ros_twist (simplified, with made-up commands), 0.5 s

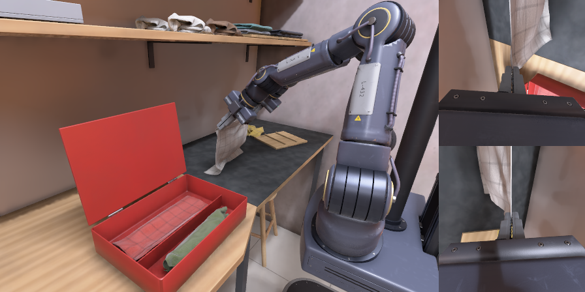R 508 -202 209, 64 -13 -75, 76 11 64, 2. L 509 36 209, 65 16 -75, -76 14 -63, 2. Base. Camera 56 736 471, 51 -77 -38, -83 -56 2

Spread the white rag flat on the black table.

right_twist: {linear: {x: -0.088, y: 0.002, z: -0.080}, angular: {x: 0.00, y: 0.11, z: -0.02}}
right_gripper: {position: 0.004}
left_twist: {linear: {x: -0.088, y: 0.001, z: -0.080}, angular: {x: 0.00, y: 0.10, z: 0.04}}
left_gripper: {position: 0.000}
cmd_vel: {linear: {x: 0.000, y: 0.000}, angular: {z: 0.000}}
